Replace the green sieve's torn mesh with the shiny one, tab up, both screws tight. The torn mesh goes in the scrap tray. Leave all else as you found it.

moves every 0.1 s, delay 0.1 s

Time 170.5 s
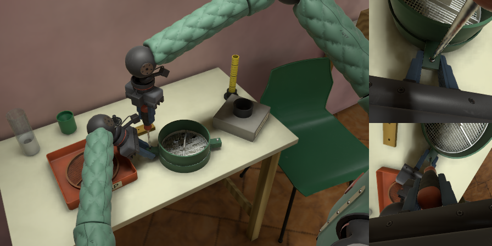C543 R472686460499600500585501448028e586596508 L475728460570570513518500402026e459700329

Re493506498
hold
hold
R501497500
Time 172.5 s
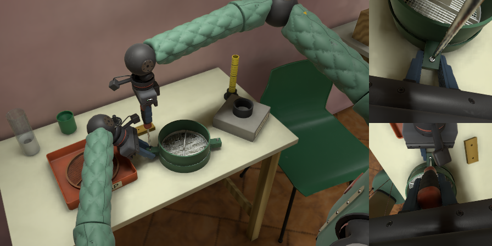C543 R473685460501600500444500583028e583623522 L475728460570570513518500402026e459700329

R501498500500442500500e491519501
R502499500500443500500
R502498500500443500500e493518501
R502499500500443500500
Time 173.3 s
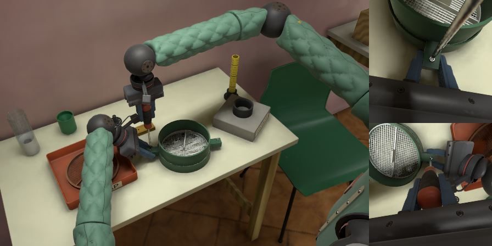C543 R473685460501600501415501448028e582633524 L475728460570570513518500402026e459700329

R501498500499447501500
R502499500499466500500
R502499501500486500500
R501498500
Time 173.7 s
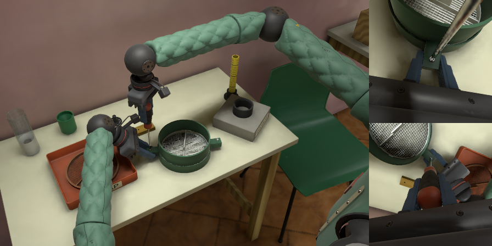C543 R472685460500600500459500409028e581637525 L474728460570570513518500402026e459700329

hold
R501498500500500500500
hold
R502500500e497502498
R502504500
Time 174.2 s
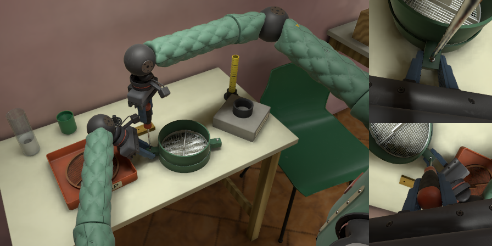C543 R472685460500600501460501408028e581637525 L474728460570570513518500402026e459700329

R502505500500512500500
R502503500500533500500
R502501501500550499500e496497496
R502501500500557499500
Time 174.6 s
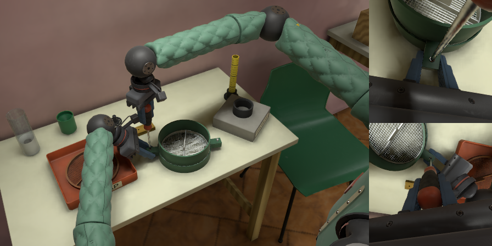C543 R472686460500600500428500431028e581635525 L475728460570570513518500402026e459700329

R502501500500557499500e496495495
R503501500500558499500e497493495
R503501500500558499500
R502501500500557499500e495494494
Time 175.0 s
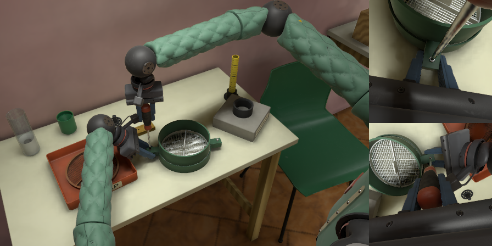C543 R473686460500600500400500494028e582631524 L475728460570570513518500402026e459700329

R502501500500558499500
R502501500500557499500e496493494
R502501499500557500500e496491493
R502501499500557500500
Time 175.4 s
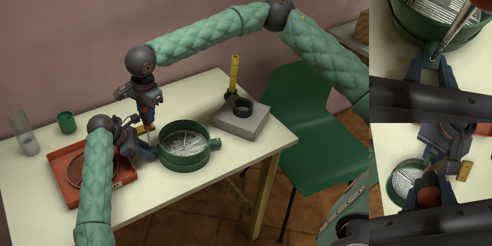C543 R473686460500600500427500568028e583626523 L475728460570570513518500402026e459700329

R502501499500558500500e496491493
R502501499499557500500
R502501499499557500500e496490492
R501501499499557500500
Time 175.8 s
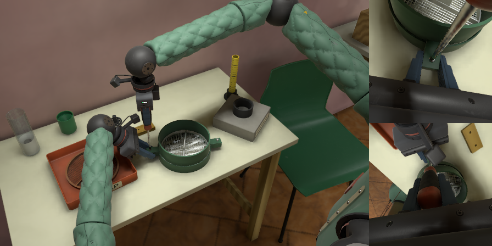C543 R473686460500600500499500600028e584620521 L475728460570570513518500402026e459700329

R501501499499557500500e495488490
R501501499499558500500
R501501499500559500500e496487490
R501501500500557500500
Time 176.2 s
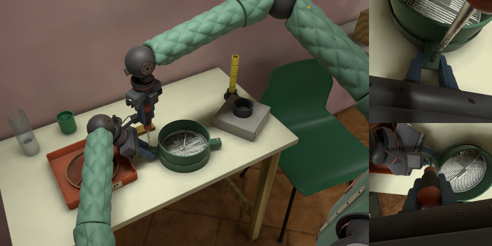C543 R473686460500600500571500570028e584613518 L475728460570570513518500402026e459700329

R501501500500558501500e496486488
R502501500500557501500
R501501500500556501500e495485485
R501501500500558500500
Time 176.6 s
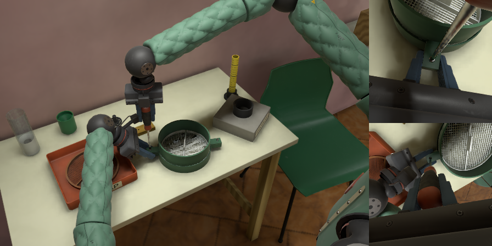C543 R473686460500600500600500496028e585605514 L475728460570570513518500402026e459700329

R501501500500545500500e493489486
R502501500500524500500
R502501500500507501500
hold
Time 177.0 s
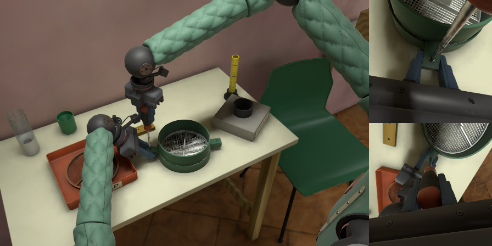C543 R472686460500600500585500448028e585598509 L474728460570570513518500402026e459700329

R501501500500500500500
R501499501
R501495500
R502493500500487501500
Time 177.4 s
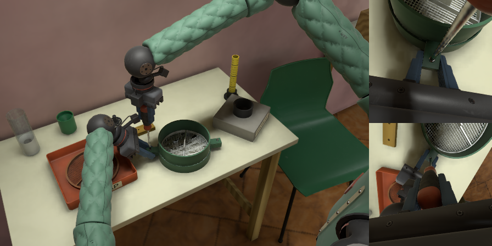C543 R472686460500600500585500447028e585597508 L474728460570570513518500402026e459700329

R502493500500466501500e493518508
R503497501500450500500e492526512
R502499500500445500500
R502499500500444500500e490529511
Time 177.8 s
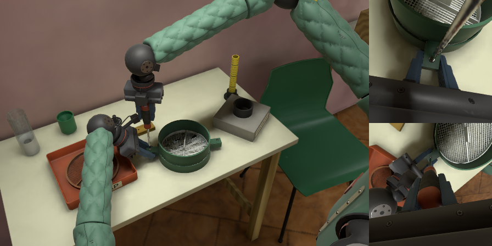C543 R473685460500600500600500495028e586601512 L474728460570570513518500402026e459700329

R502498500500443500500
R502498500500443500500e491525508
R502499500500442500500
R501498500500444500500e491525506
